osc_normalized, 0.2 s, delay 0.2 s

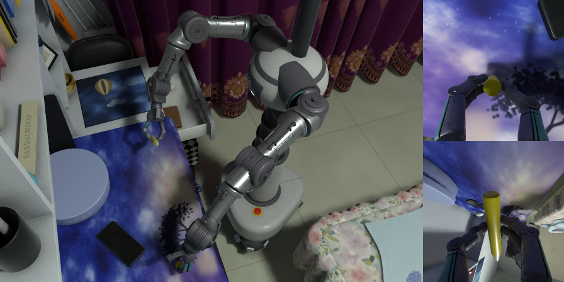R 453 0 862, 34 73 -59, -93 18 -31, 11, tips 0 -11 96, 8 12 97, -8 12 96. L 479 400 784, 40 4 -92, 11 -99 0, 14, tips 0 13 97, 8 -12 97, -8 -13 97. Camera 508 764 1896, -18 -55 -81, -95 31 1

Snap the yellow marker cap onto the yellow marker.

[0.000, 0.000, 0.000, 0.000, 0.000, 0.000, 0.99, 0.000, 0.000, 0.000, 0.000, 0.000, 0.000, 0.000, 0.000, 0.000, 0.001, 0.000, 0.002, 0.000, 0.000, 0.000, 1.00, 0.000, -0.033, -0.019, 0.000, 0.019, -0.015, 0.000, 0.015, -0.013]
